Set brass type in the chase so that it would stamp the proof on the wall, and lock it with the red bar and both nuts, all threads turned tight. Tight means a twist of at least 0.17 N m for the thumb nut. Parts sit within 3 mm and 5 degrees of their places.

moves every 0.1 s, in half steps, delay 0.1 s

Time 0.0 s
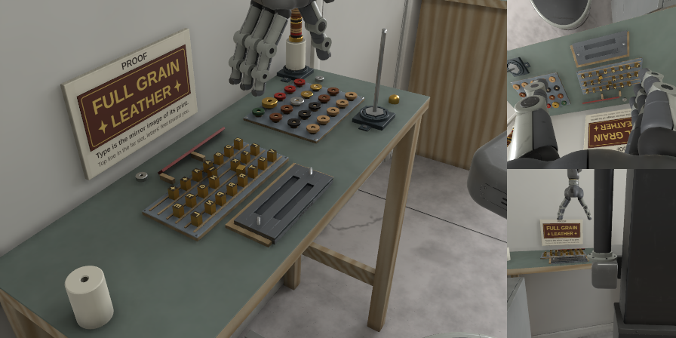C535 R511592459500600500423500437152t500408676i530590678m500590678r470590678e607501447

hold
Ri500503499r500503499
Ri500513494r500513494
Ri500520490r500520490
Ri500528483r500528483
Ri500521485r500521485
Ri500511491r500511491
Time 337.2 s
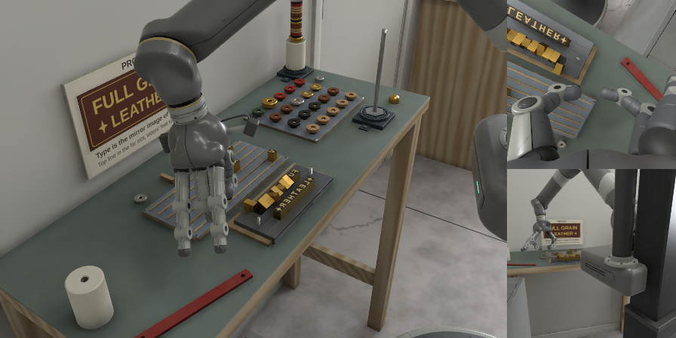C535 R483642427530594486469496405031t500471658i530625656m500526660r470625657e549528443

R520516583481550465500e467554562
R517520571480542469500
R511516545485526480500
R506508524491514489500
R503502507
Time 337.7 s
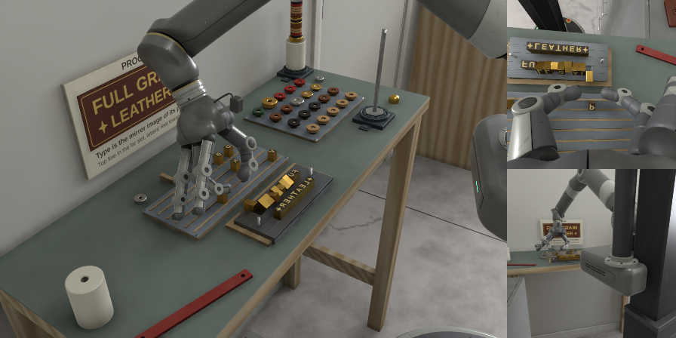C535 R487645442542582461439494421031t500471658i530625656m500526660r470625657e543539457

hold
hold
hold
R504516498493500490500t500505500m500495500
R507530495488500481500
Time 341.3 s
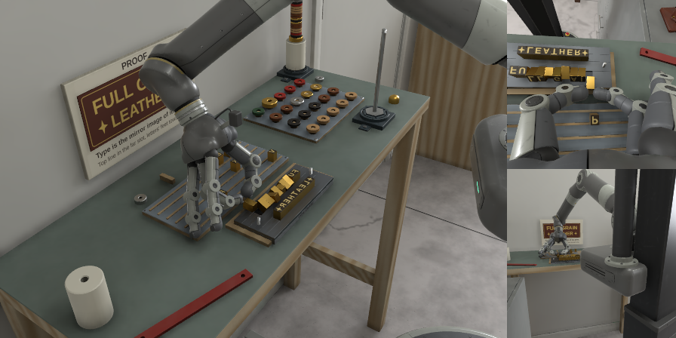C535 R490652440549576456438494422007t500483658i530605672m500513659r470610668e539546459

R504498498507498506500
R506494498513500516500r500492505
R507490495521500524500i500499500r500492505
R508488494522500527500r500492504
R508490494522500526500i500498501
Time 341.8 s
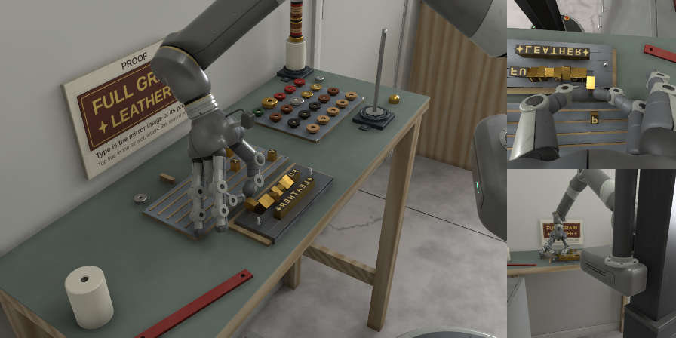C535 R491651439535588467439494421007t500483658i530601674m500513659r470601674e547533454

R506492498513500516500i500496502r500496502
R500496500505500507500r500496502
R498500501
hold
hold
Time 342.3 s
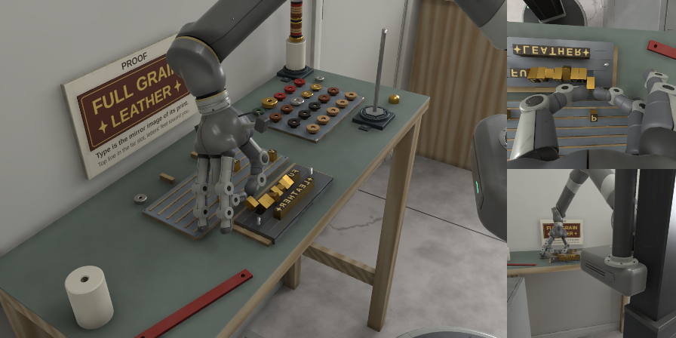C535 R491650439528592472440494420007t500483658i530598675m500513659r470595676e551527451

hold
R503500497510498502500
R507498495520498507500
R509494492521498513500
R509494492517498519500
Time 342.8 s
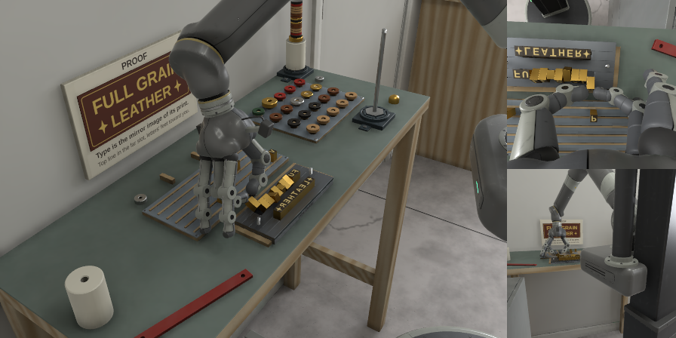C535 R493650438524596483441500419007t500483658i530597676m500513659r470595676e554523446

R512496493521500528500
R514498492525500533500
R509496492518500523500
R503498497
R496502502501500502500
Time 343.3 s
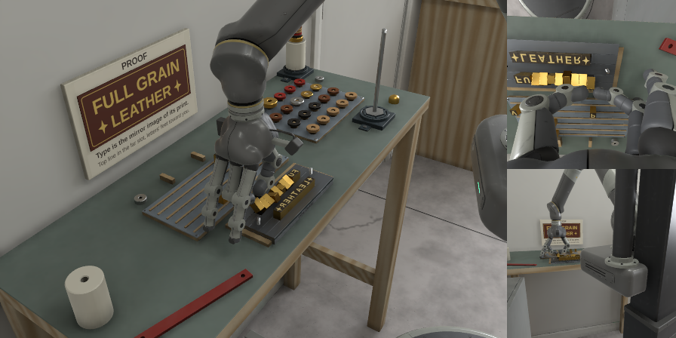C535 R494649437504600498441500420007t500483658i530597676m500513659r470595676e565513438

hold
hold
R502500499
hold
R502498499504498505500
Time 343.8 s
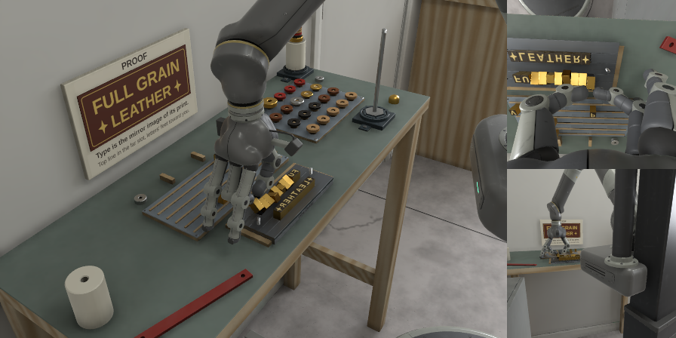C535 R494649437503600497441500419007t500483658i530597676m500513659r470595676e565513438

R506496498510496513500
R509496496515498520500
R509496496520500526500
R509498496523500529500
R510498493523500529500
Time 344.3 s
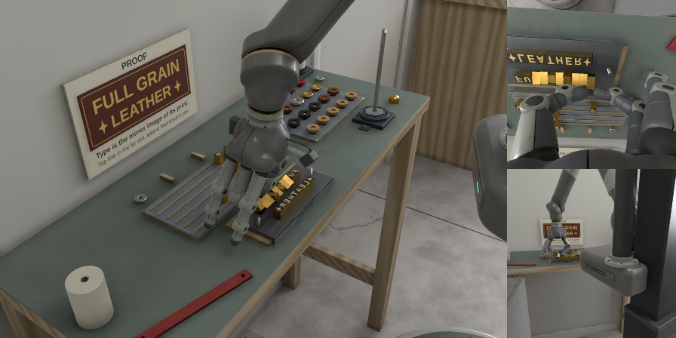C535 R496649436484598512442501419007t500483658i530597676m500513659r470595676e574508430

R510500493520500526500
R508500492516500522500
R507500495514500518500e516498452
R505500496514500518500e513500449
R505502496513500516500
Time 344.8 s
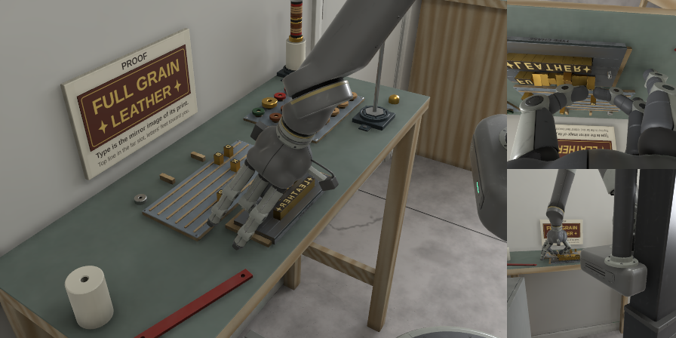C535 R498649435465590526442501419007t500483658i530597676m500513659r470595676e580506416

R505502496513500516500e513510434
R505502496511500515500
R503500497506500508500
hold
R499500503
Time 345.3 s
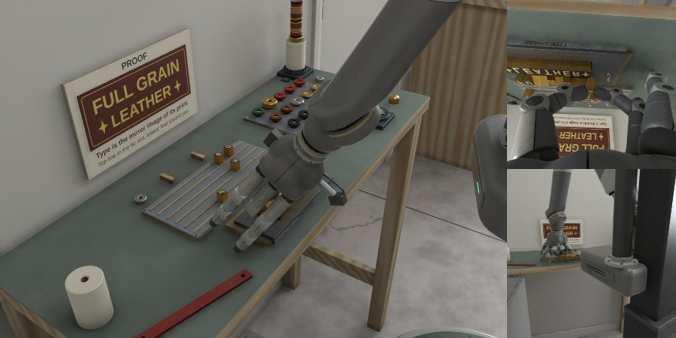C535 R498649434456584532442501419007t500483658i530597676m500513659r470595676e583508404

hold
hold
R497498503
R492498506
R492498506499500498500
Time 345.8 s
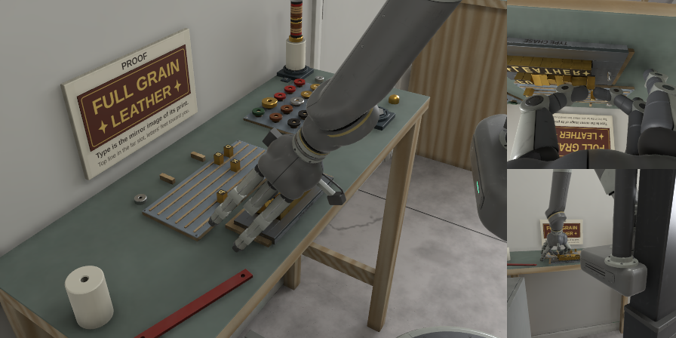C535 R497649435456584532442501419007t500483658i530597676m500513659r470595676e582509404

R493500505
R495502504
hold
R504502498
R506502498
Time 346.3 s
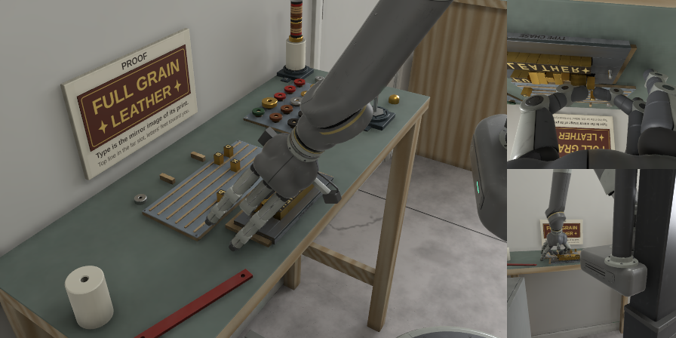C535 R497649436457584532442501419007t500483658i530597676m500513659r470595676e581509405

R505502496497500499500
R505502496
R505502496497500499500
R506502498499500498500
hold
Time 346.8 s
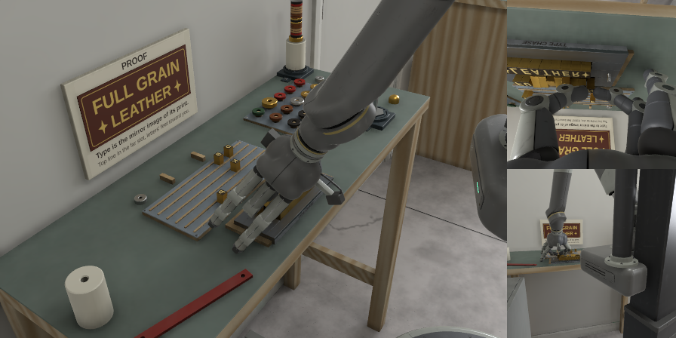C535 R498650434458585531442501419007t500483658i530597676m500513659r470595676e581508406

hold
hold
hold
hold
hold
R503500501
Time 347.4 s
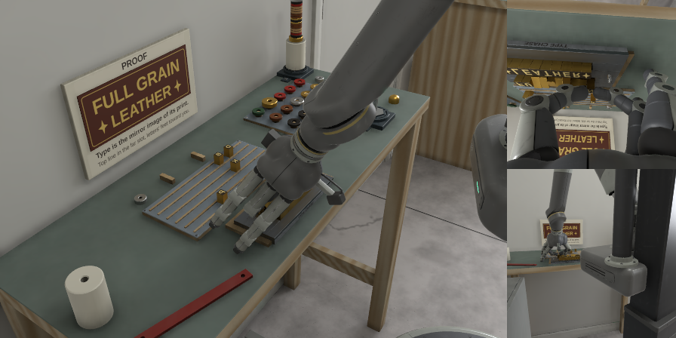C535 R498650435458585531442501419007t500483658i530597676m500513659r470595676e581508406

hold
R502500499
R502502499
R502502499
R502502499
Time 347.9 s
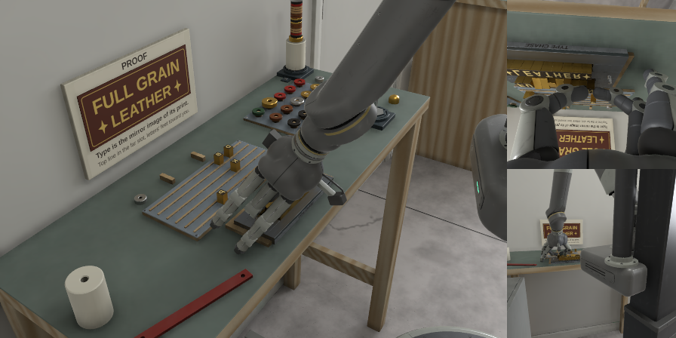C535 R499650434458585531442501419007t500483658i530597676m500513659r470595676e581508405

hold
hold
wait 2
R502500499
hold
R502500499
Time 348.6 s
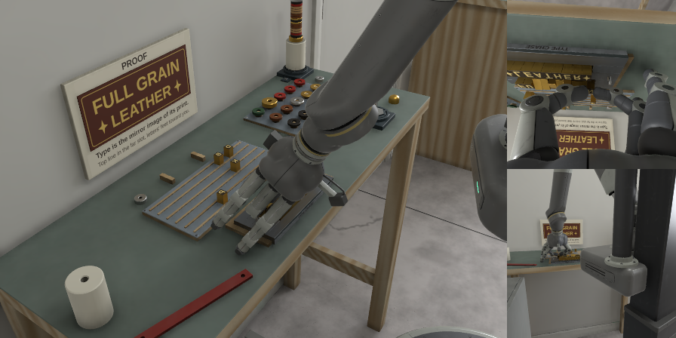C535 R499650434458585531442501419007t500483658i530597676m500513659r470595676e581508405

R502502499
hold
R498502501498500496500
R496502502495500493500
R495502504492500492500
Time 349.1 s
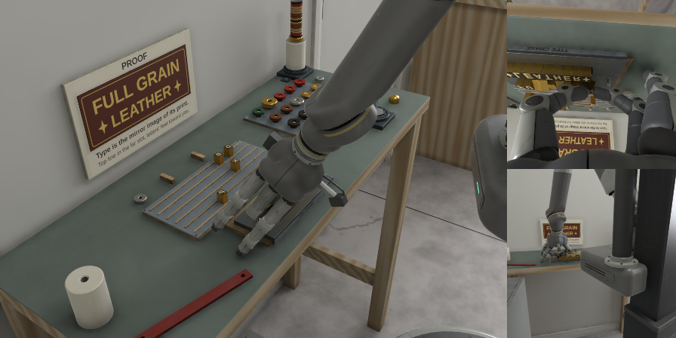C535 R499651434460587530442501419007t500483658i530597676m500513659r470595676e580508408

R494500502492500491500
hold
hold
hold
hold
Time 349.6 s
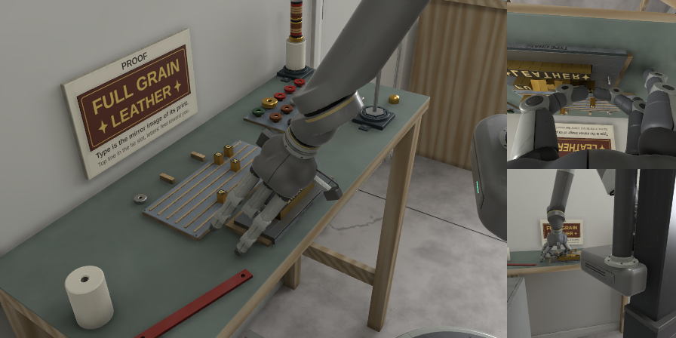C535 R498651434464589526442501419007t500483658i530597676m500513659r470595676e579507415

Rt500502499i500499500
Rt500501500m500498499
Rt500499500i500501500m500501500
Rt500498500i500501500m500503500
Rt500496500m500504500
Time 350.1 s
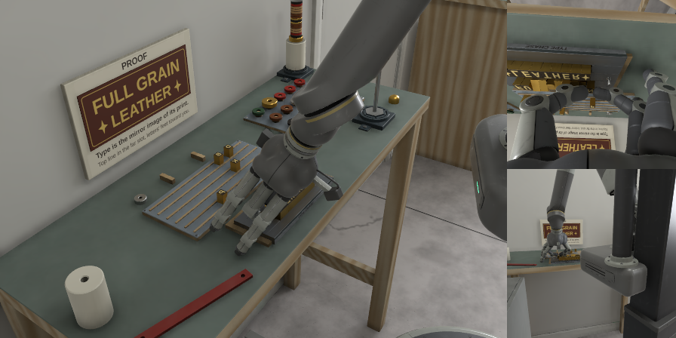C535 R498651434464589526442501419008t500482658i530598675m500513659r470595676e579507415

Rt500498500i500509495m500504500r500510495
Ri500515491r500517491
Ri500520487m500502501r500517490
Ri500517488r500515490
Ri500512491r500512491
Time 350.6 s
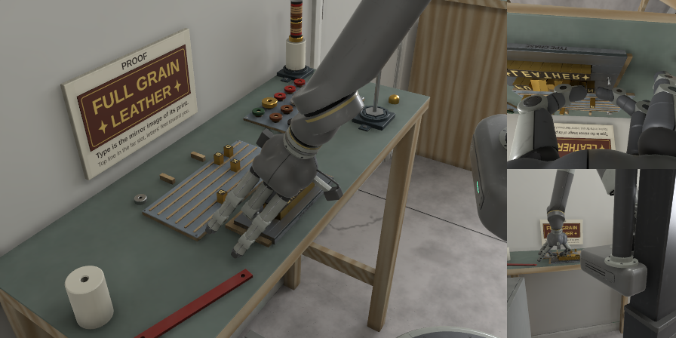C535 R498651434464589526442501419015t500480658i530617663m500518660r470613666e579507415

Ri500507494r500510491
R500498500
R500494500r500504496
R503490501i500502498r500503497
R507488506499500498500r500503497
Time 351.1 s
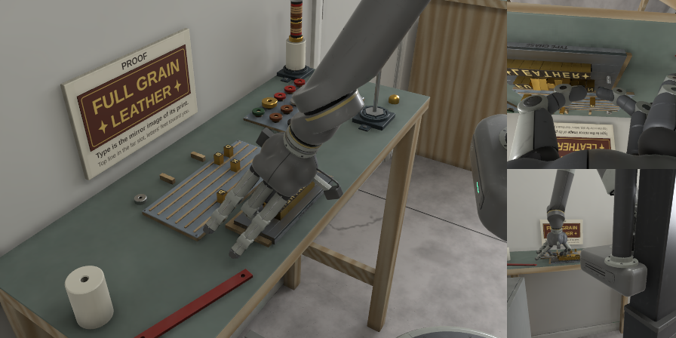C535 R498650434464589526442501419015t500480658i530623658m500518660r470619662e580507416

R516492517494500492500
R522496527487502486500i500503497r500503497e508490551
R527498532r500503497e510492539
R527500528496500495500e514492522
R521502519r500505496
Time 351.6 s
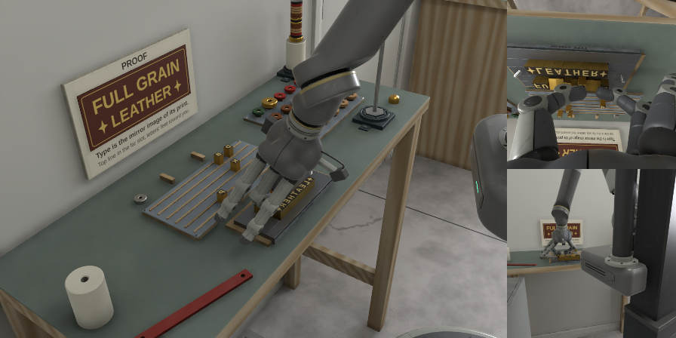C535 R504649441471593521442500419015t500480658i530623659m500518660r470616665e583504425

R511502511
hold
R500500500r500505496
R500500500r500504496
hold
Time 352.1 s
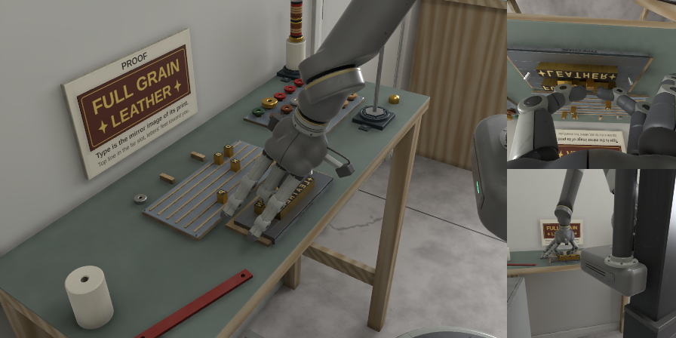C535 R506649442471593521442500419015t500480658i530623659m500518660r470621660e583504425

Rr500504496
R499506503496500495500r500503497
R497510503490498491500
R495510504491498493500
R499508503r500503497
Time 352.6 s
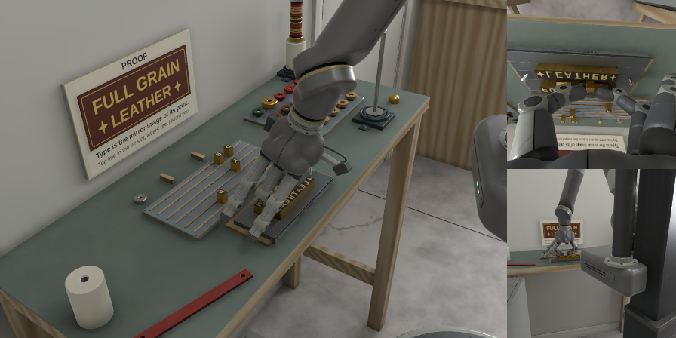C535 R505651443475595516442499418015t500480658i530623659m500518660r470620662e581505429

R500506500
Rr500503497
Rr500503497
R500500500r500506494
hold
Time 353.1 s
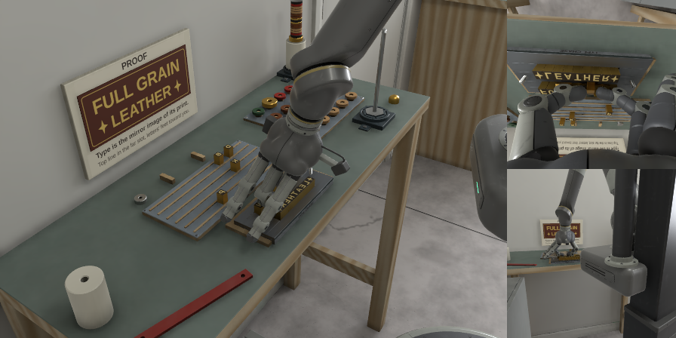C535 R505652443475596516442498418015t500480658i530623659m500518660r470617663e580505430

hold
Rt500503500i500502498m500496500
Rt500501500m500498499r500506495
Rt500503499i500499501m500495498r500503498
Rt500501500i500503497m500499500r500505495
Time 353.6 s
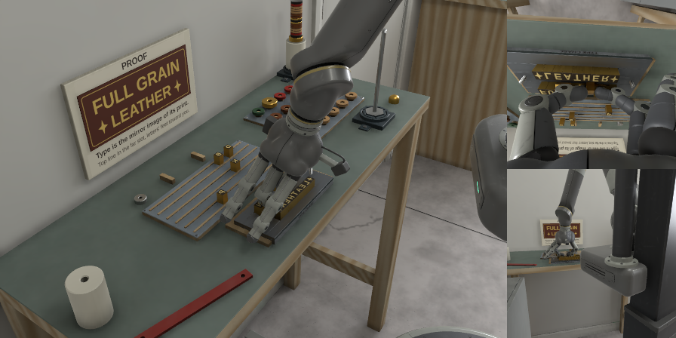C535 R505652443475596516442499418010t500481658i530621660m500515659r470621660e580505430

Rt500501499i500502498m500497499r500502498
Rt500503499i500498501m500495498r500497503
Ri500494505r500492506
Rt500503499i500493506
Ri500494504m500496498r500492506
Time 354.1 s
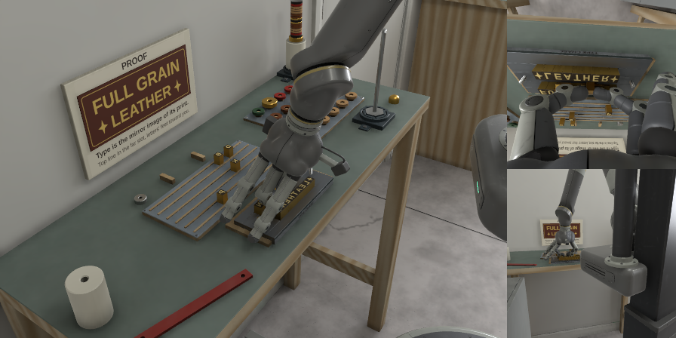C535 R505652443475596516442499418007t500483658i530614666m500513659r470616664e580505430

R500498500i500495503m500495498r500492505
R500496500t500503498i500495503r500492505
R500492500t500504498i500493504r500492505
R500488500i500492505r500492505
R500484500i500493504r500492505
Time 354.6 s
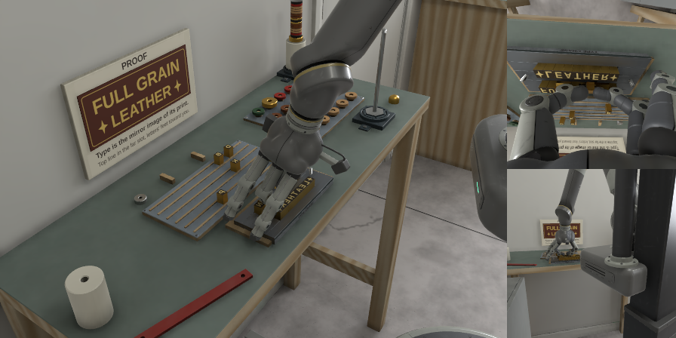C535 R505650442475596516442499418007t500483658i530604672m500513659r470605671e581505430

R500482500i500495503r500491504
R500488500
Ri500498501r500495502
hold
hold
R498490501
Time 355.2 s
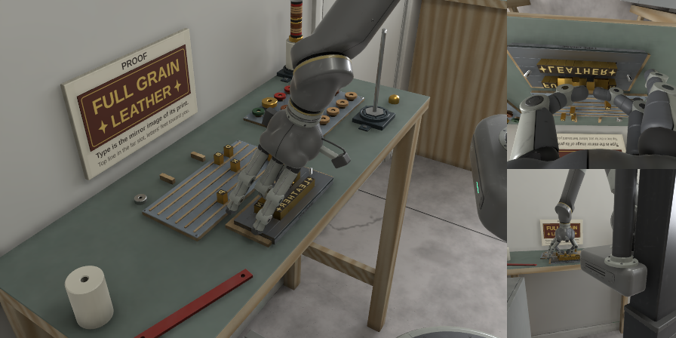C535 R505648443475596516442499418007t500483658i530599675m500513659r470595676e583504430

R496480500
R488480492
R480488483
R462494466503500501500
R450500454503500503500
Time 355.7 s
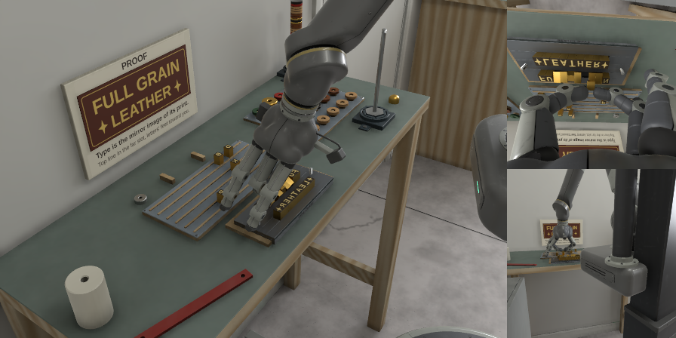C535 R500644439475595516442499418007t500483658i530599675m500513660r470595676e583504429

R451504451504500505500
R456510458505500507500
R470516471503500507500
R483524481502500506500
R492522492
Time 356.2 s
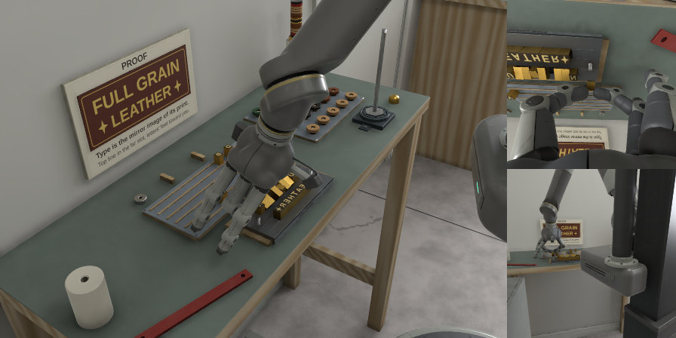C535 R490648429471594520442499419007t500483658i530599675m500513660r470595676e575508422

R497516499
R501510502
R503508501497500499500
R504508498
R502508499499500498500
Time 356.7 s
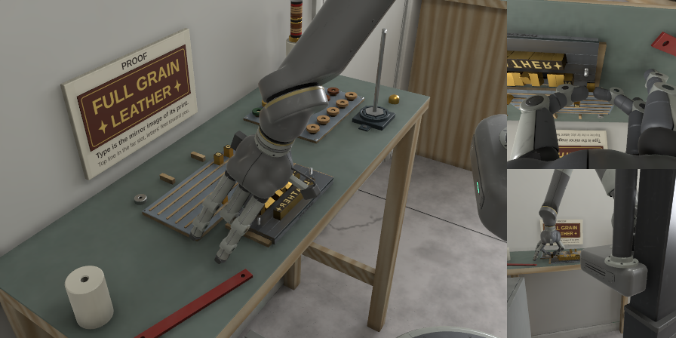C535 R490650428471594519442498419007t500483657i530599675m500513659r470595676e573509421

R504508498
R504508498
hold
hold
hold
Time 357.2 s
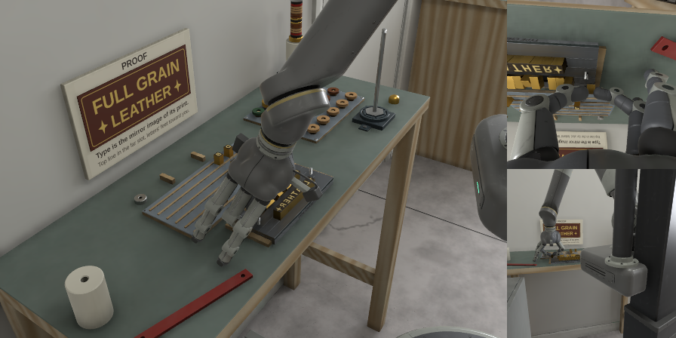C535 R491651428471594519442499418007t500483657i530599675m500513659r470595676e573509421

R500502500
R502502499
R504502498
R506504498
R506504498
R504504498t500503499r500501500
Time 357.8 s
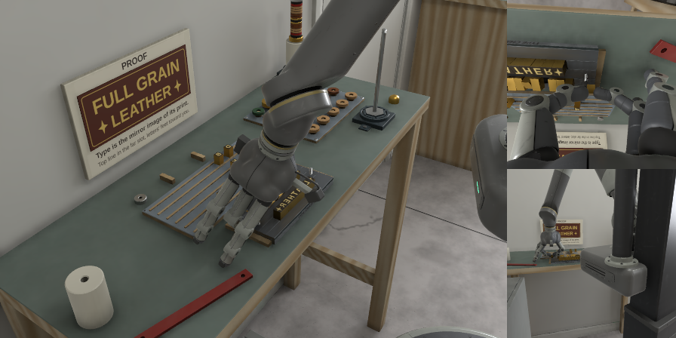C535 R492651427471594519442499418007t500483657i530599675m500513659r470595676e573509420

R502504499i500500499r500502499
Rt500502499i500502498m500495498r500505498
Rt500501500i500505497m500496499r500508496
Rt500502500i500507496r500509495
Rt500501500i500504498m500497499r500505497
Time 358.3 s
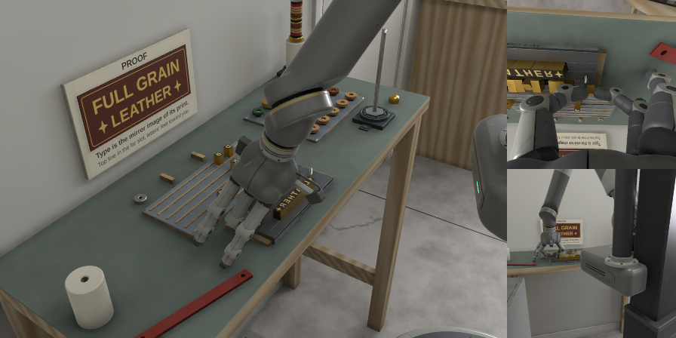C535 R492652427471594519442499418007t500483658i530603672m500513660r470602673e573509420

R500500500i500499501m500499499r500498501
Rt500499500i500495502m500501500r500494503
Rt500498500m500503500
Rt500497500m500503500
Rr500499501
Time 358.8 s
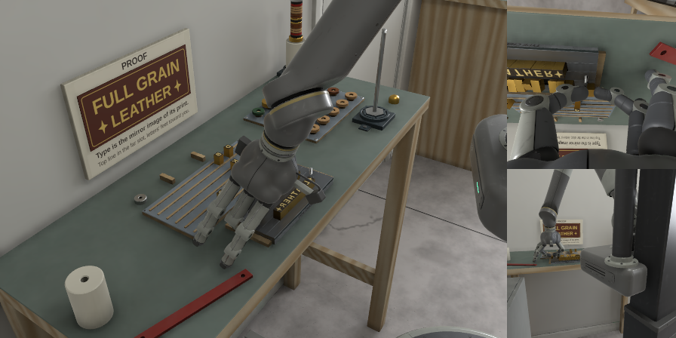C535 R492652427471594519442499418010t500482657i530599674m500515660r470599674e573509420

R500500500
Rt500498500
Rt500498500
Rt500498500
R500498500
R500496500
R500492500t500500501i500505498m500501500r500505498
R500484500i500515492r500515491
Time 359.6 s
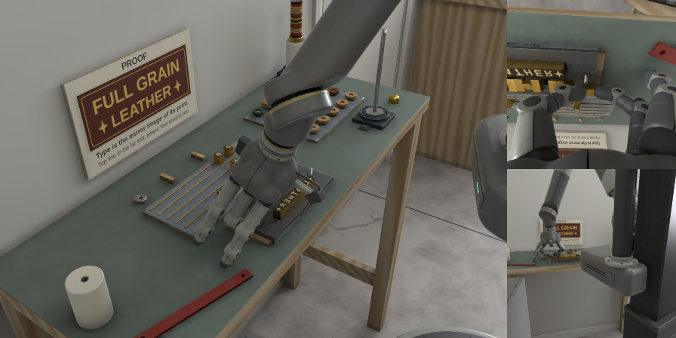C535 R492651427471594519442499418014t500479657i530599674m500516660r470599675e574509421

R501476502i500518489m500501500r500516490
R502470506t500501500i500517488r500515490
R501468508i500511491r500513490
R502474510i500507494
R500482511i500504497r500505496
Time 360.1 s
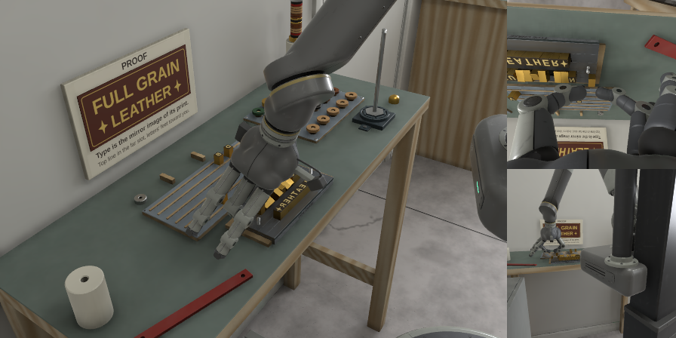C535 R492644428471594519442499418014t500480658i530621660m500517660r470621661e579506424

Ri500503498r500505496
hold
R500500500r500501499
Rr500501499
Rt500496500m500505500r500502498
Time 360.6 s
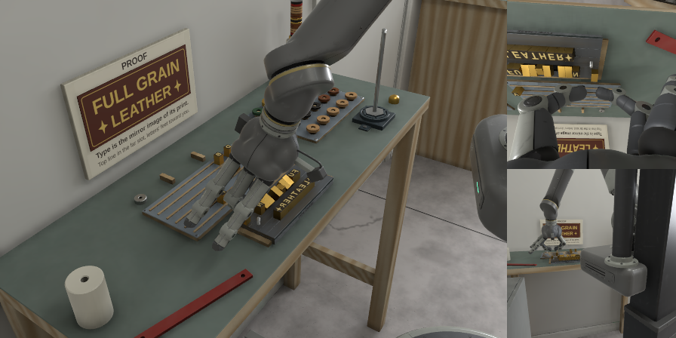C535 R492642429471594519442499418014t500480658i530625657m500517660r470623659e580505424

R502498506498500496500t500487501m500513500
R505496513495500493500t500481504m500520506
R508496525491500489500t500480512m500520515
R513496536489500483500t500472517m500525516
R514496544486500478500t500471513m500527510
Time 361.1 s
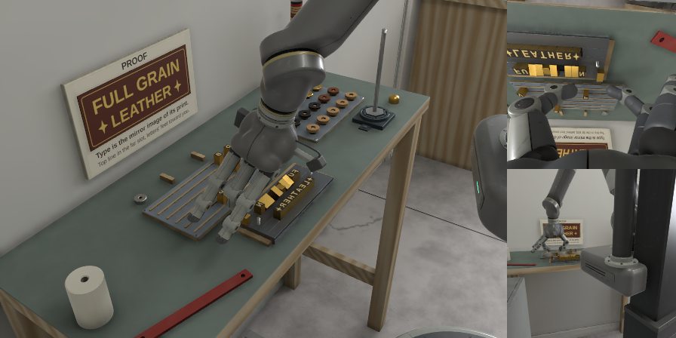C535 R495642434479597514442499418064t500457669i530625657m500544674r470623659e579505430

R516496548483500475500t500472507m500527504
R518498553482500473500
R520500557481500471500
R522500556479500470500t500497499
R522502556480502469500
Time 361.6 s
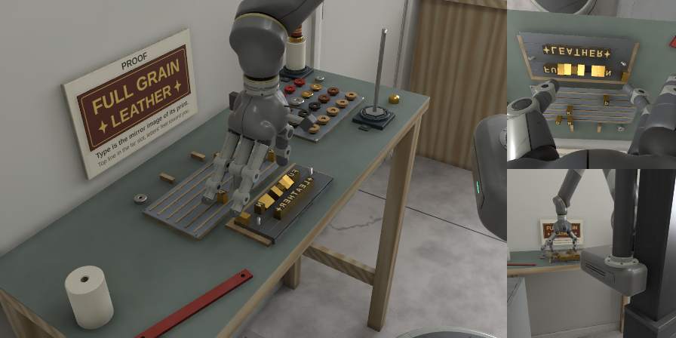C535 R500641448505600497442500418118t500429676i530625657m500570678r470623659e573509443

R520502557480500469500
R519502555481500471500
R517504549485500474500
R516504543486500478500t500499500
R513506536487500479500
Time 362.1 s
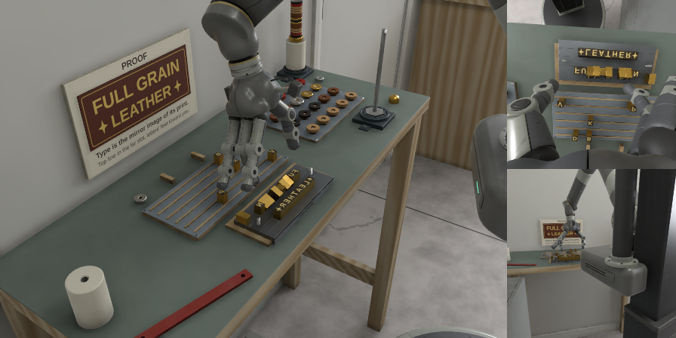C535 R506641461529594481443501418119t500428676i530625657m500570678r470623659e563518454

R511510532490500482500
R510516524495502487500
R506518515496502491500
R504514509496500495500
R502508506
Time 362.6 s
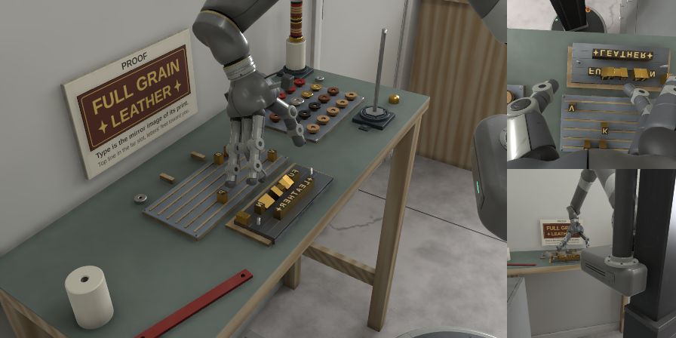C535 R508645467539588475442502418120t500427676i530625657m500570678r470623659e557525460

R501506502
R500504500
hold
hold
hold
R505506496504500505500
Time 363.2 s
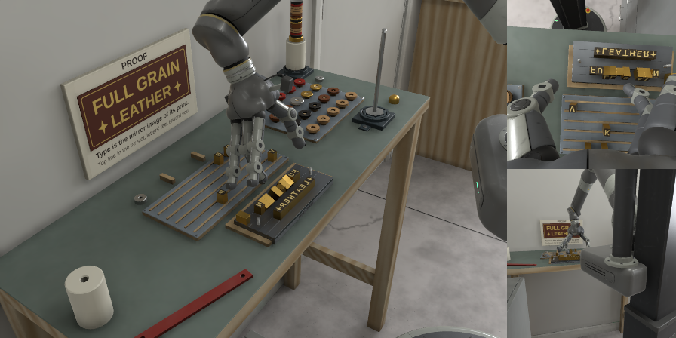C535 R508646467539588474442502418120t500427676i530625657m500570678r470623659e557526461

R508512492507500512500
R509514490508500514500
R508516492509500511500
R505514496506500508500
R502508499505500507500
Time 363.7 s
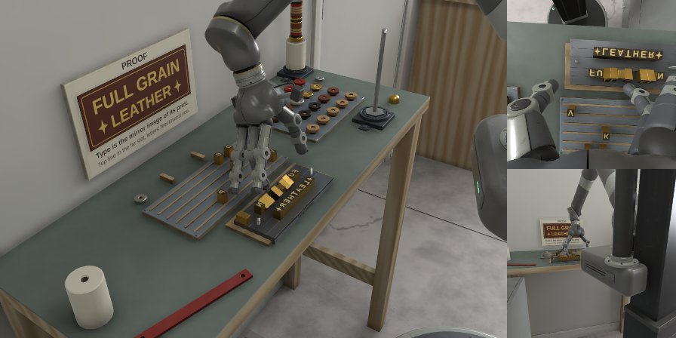C535 R510650466531593480442502418120t500427676i530625657m500570678r470623659e561521458

R503504501
R502502499
hold
hold
R504504498
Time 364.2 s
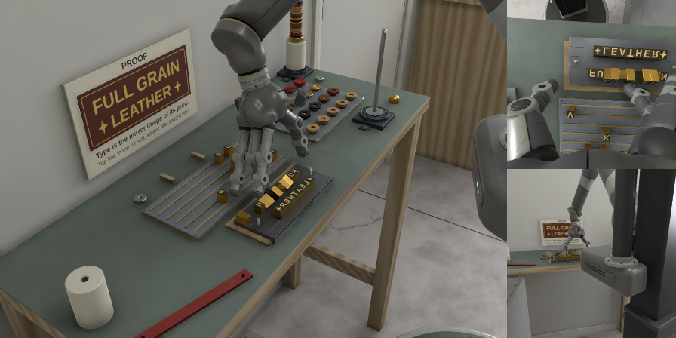C535 R510650466528594482442501418120t500427676i530625657m500571678r470623659e562520457

R507504495
R508500494503500503500m500499501
R508496494508500508500
R509492492512498512500
R511488491514498518500
